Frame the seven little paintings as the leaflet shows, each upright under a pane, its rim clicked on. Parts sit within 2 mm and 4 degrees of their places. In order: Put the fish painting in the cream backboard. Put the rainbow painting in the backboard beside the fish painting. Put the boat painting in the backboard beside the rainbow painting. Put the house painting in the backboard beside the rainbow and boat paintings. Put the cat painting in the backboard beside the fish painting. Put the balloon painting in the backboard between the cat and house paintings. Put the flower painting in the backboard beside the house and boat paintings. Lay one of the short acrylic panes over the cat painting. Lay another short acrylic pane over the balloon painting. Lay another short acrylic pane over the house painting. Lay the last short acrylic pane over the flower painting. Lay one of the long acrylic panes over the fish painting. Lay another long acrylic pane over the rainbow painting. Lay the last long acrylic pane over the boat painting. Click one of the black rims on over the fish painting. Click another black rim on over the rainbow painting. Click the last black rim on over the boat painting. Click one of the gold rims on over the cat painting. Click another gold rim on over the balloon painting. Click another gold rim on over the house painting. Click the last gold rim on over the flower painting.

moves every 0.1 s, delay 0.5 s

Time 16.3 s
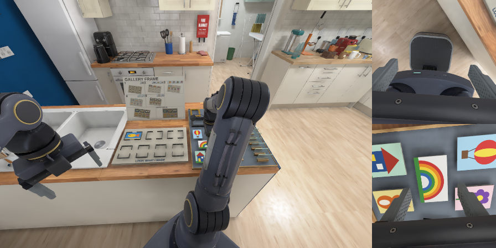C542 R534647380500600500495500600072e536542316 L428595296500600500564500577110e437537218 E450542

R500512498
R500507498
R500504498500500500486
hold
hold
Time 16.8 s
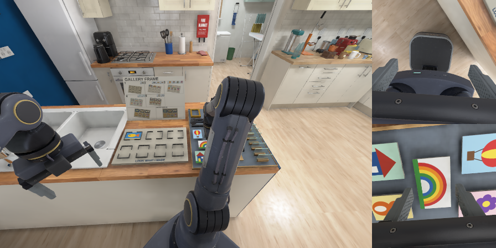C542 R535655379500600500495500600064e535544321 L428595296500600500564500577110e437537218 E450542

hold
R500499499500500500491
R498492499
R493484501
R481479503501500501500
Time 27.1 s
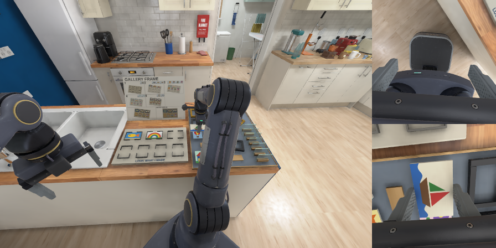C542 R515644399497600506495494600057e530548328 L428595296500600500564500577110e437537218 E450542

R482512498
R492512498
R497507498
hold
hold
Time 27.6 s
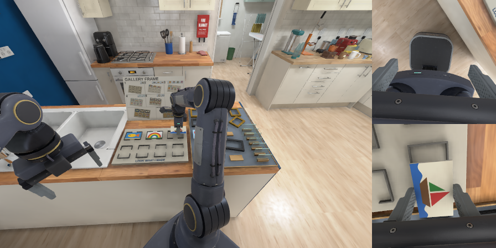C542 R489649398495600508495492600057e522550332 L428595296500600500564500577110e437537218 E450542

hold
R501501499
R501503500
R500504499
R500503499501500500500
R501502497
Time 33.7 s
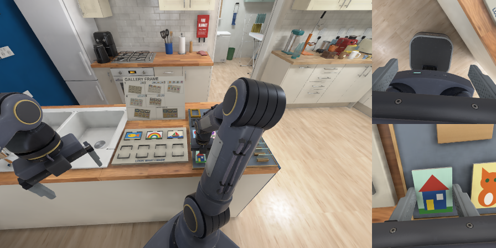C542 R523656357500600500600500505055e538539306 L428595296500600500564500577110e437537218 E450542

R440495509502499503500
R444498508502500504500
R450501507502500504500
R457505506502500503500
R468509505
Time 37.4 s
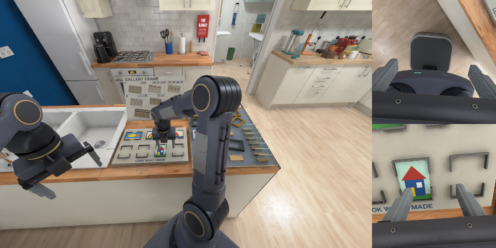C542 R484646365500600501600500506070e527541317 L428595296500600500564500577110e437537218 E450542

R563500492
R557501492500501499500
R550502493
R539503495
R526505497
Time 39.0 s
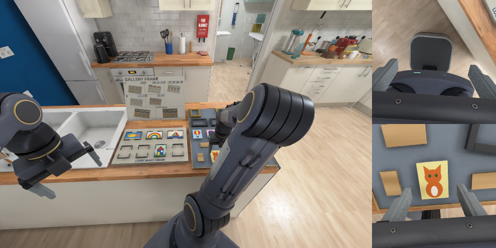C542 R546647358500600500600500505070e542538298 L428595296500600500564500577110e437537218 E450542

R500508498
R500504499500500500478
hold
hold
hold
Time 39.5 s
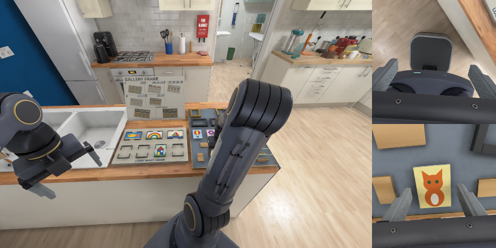C542 R545656358500600500600500505070e539539306 L428595296500600500564500577110e437537218 E450542

hold
hold
hold
hold
R500498499
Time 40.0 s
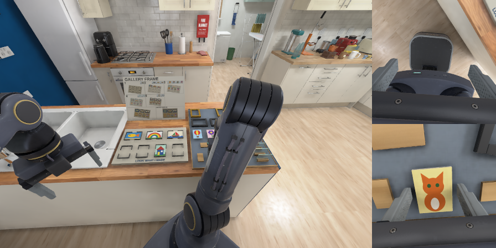C542 R545658358500600500600500505070e537540308 L428595296500600500564500577110e437537218 E450542

R498491499500500500490
R493482499
R479478499501500501500
R465477500
R451480501500500501500
R443484502500500502500
R438487502501500502500
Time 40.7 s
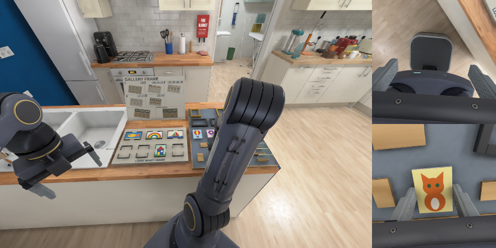C542 R545657358500600500600500505055e538539307 L428595296500600500564500577110e437537218 E450542

R438490502
R436492502501500502500
R437494502501499502500
R437495502501499502500
R436496502501500502500
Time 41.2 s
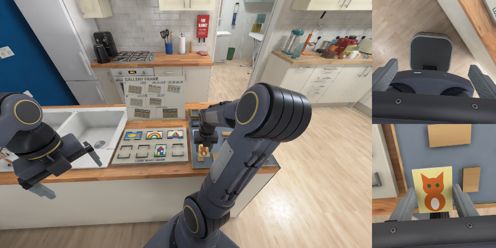C542 R521645359498600501600501505055e542539301 L428595296500600500564500577110e437537218 E450542

R436497502501500502500
R437498503501500502500
R436500503501500502500
R438501502502500502500
R437503502502500503500
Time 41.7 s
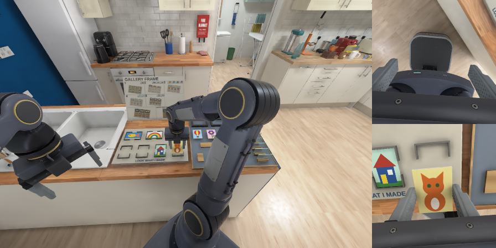C542 R486642361496600503600504505055e531540313 L428595296500600500564500577110e437537218 E450542

R437504502
R443507503501500502500
R447509502
R457512502501499502500
R468515501
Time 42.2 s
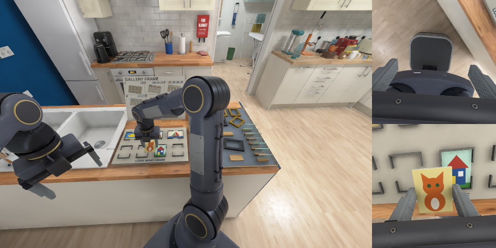C542 R455642362494600504600506505055e514543322 L428595296500600500564500577110e437537218 E450542

R483515501
R493513500
R499507500
hold
hold
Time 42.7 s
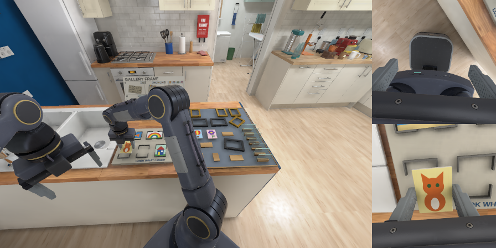C542 R423647364491599506599509506055e489554328 L428595296500600500564500577110e437537218 E450542

hold
hold
hold
R501499499
R502499499
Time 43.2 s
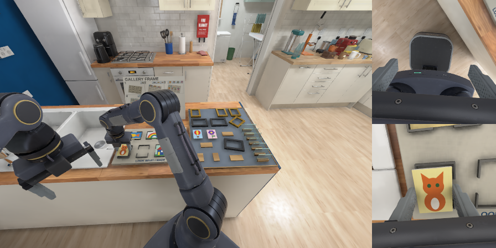C542 R419652364491599506599509506055e487556329 L428595296500600500564500577110e437537218 E450542

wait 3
R500502500
R500504500
R500504500
R501503499
R502502498
R502501497
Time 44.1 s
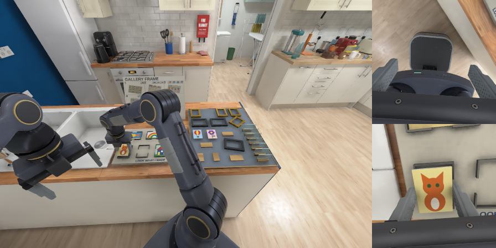C542 R420653364491599506599509506055e487556329 L428595296500600500564500577110e437537218 E450542

R502501498499500498500
R501503499498500496500
R501505499497500494500
R501505499497500494510
R500504499497500496500
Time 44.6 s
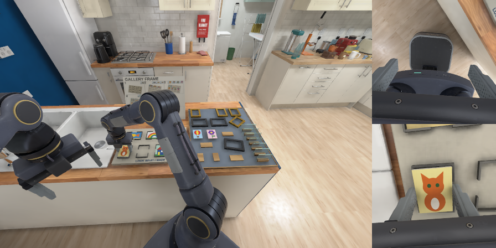C542 R420654364491599506599509506055e486557330 L428595296500600500564500577110e437537218 E450542

R500502500
hold
R500499499500500500500
hold
hold
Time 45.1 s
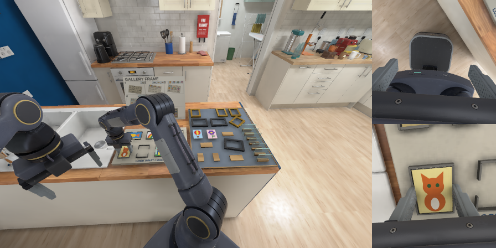C542 R420657364499600501600501506055e483560331 L428595296500600500564500577110e437537218 E450542

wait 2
R501487500
R505476501500500500505
R521475506
R540479512
R554484518
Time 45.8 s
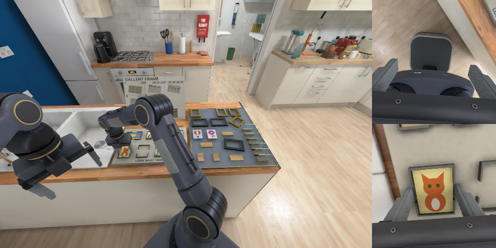C542 R420657364500600500600500506065e481561332 L428595296500600500564500577110e437537218 E450542

R560489520
R563492521
R563494520
R563496520
R563497520
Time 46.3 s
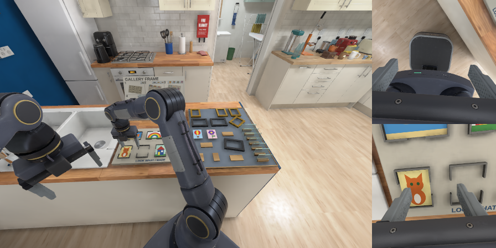C542 R435646369500600500600500506070e495553330 L428595296500600500564500577110e437537218 E450542

R563498521
R563498521
R564499520
R563500520
R559500519
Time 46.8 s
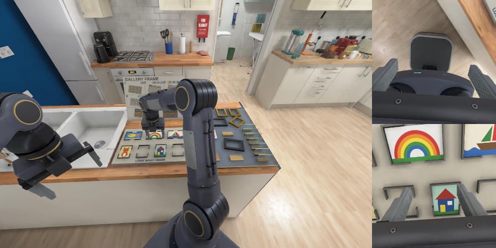C542 R466644380500600500600500506070e511548329 L428595296500600500564500577110e437537218 E450542

R555501518
R546503515501501500500
R537504512
R527505507
R515506504500500499500
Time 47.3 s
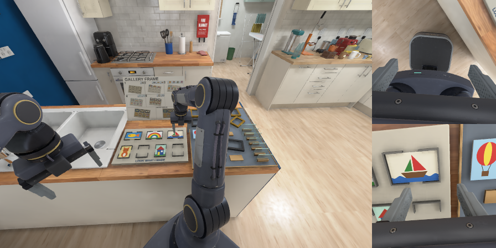C542 R504644394500600500600500506070e526547328 L428595296500600500564500577110e437537218 E450542

R506504501
hold
hold
hold
hold
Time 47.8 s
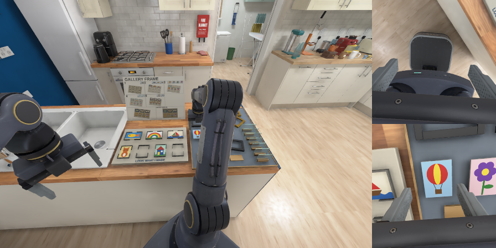C542 R522647400500600500600500505070e529550332 L428595296500600500564500577110e437537218 E450542

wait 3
R500505498
R500511497
R500516497
R501517497
R501516498
R501512499
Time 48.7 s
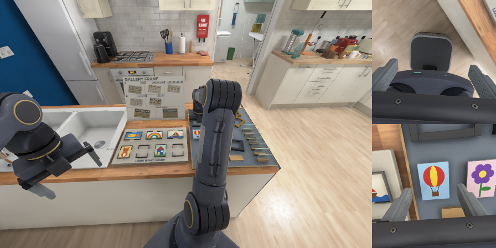C542 R522647400500600500600500505070e529550332 L428595296500600500564500577110e437537218 E450542

R500507499
R500504498500500500478
R500502498
hold
hold
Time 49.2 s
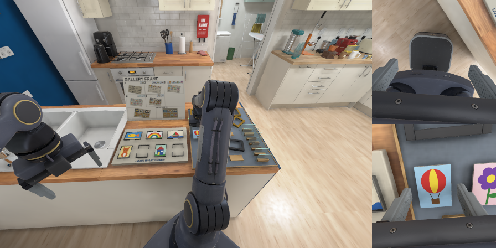C542 R522656400500600500600500505070e528552335 L428595296500600500564500577110e437537218 E450542

hold
hold
R499497499
R497490498
R493482496501500501490
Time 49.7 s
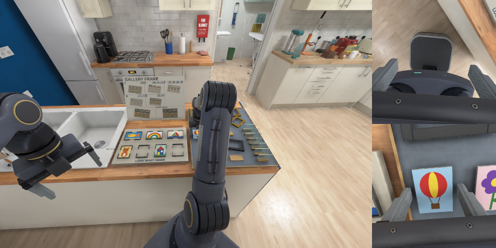C542 R522658399500600500600500505059e528553336 L428595296500600500564500577110e437537218 E450542

R481478490
R468477484
R454480479501500501500
R447485477501500502500
R443488474501500502500
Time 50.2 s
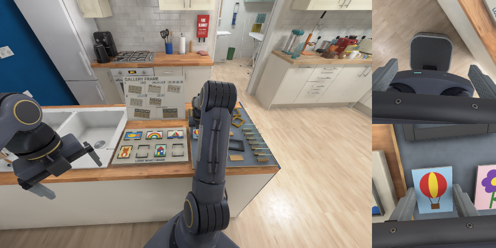C542 R521656399500600500600500505055e528552334 L428595296500600500564500577110e437537217 E450542

R442491474501500503500
R441494474
R442497474501500502500
R443499474502500502500
R443500474502499503500
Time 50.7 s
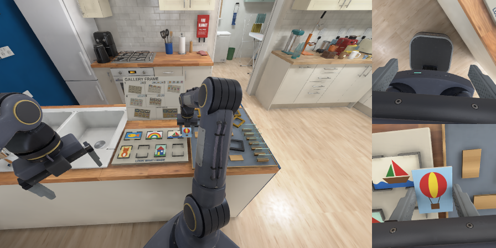C542 R502646391498600502600502505055e526546327 L428595296500600500564500577110e437537218 E450542

R445503475e479505506
R451506477501500502500
R460510482501500502500
R469512486
R482513491
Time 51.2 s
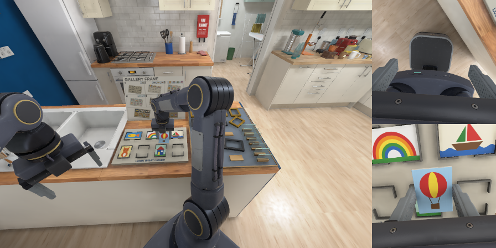C542 R467644376494600505600506505055e516545325 L428595296500600500564500577110e437537218 E450542

R492512495500500501500
R499507498
hold
hold
hold
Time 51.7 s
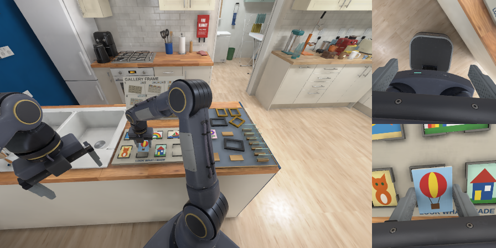C542 R445649366492599506600508506055e505548327 L428595296500600500564500577110e437537218 E450542

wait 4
R501502499
R501504499
R501504499
R501503499
R501502498
R502501497
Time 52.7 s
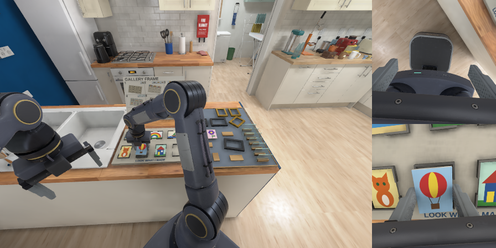C542 R444652365491599506599509506055e504549328 L428595296500600500564500577110e437537218 E450542

R502501498499500498500
R501503499497500496500
R500505499496500494500
R500505499497500494510
R500503499498500496500
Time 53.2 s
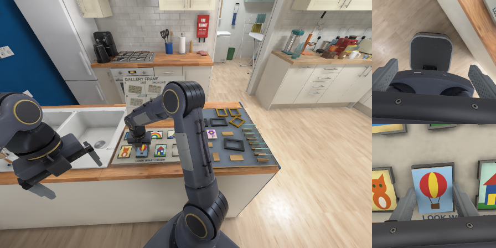C542 R444655365491599506599509506055e503549328 L428595296500600500564500577110e437537218 E450542

R500501499
hold
hold
hold
hold
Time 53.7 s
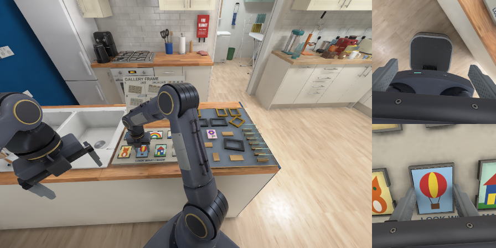C542 R445657365499600501600501506055e499552330 L428595296500600500564500577110e437537218 E450542

hold
hold
R501488499
R505477501500500500505
R520475506
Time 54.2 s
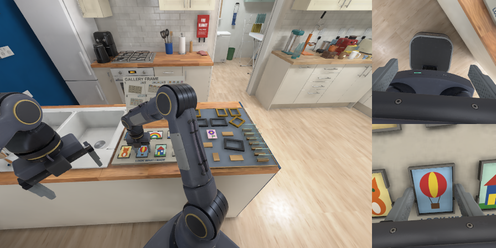C542 R444657365500600500600500506065e498552331 L428595296500600500564500577110e437537218 E450542

R538478512
R552484516
R560489519
R562493520
R563494520
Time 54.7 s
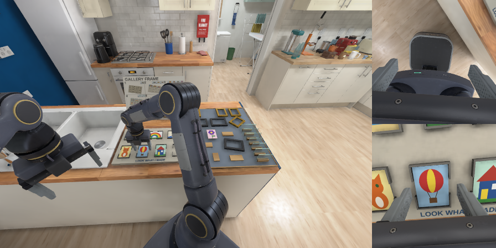C542 R446651366500600500600500506070e501551330 L428595296500600500564500577110e437537218 E450542

R563495520
R563497519
R564498520
R563498520
R562498520
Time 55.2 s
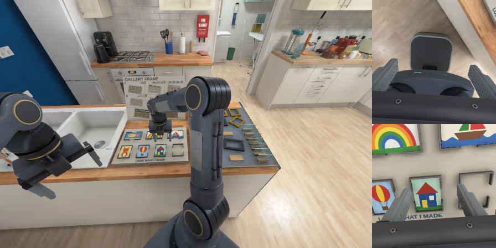C542 R476644376500600500600500506070e518545325 L428595296500600500564500577110e437537218 E450542

R561499519
R559501518
R556502518501501500500
R547503515
R536504510
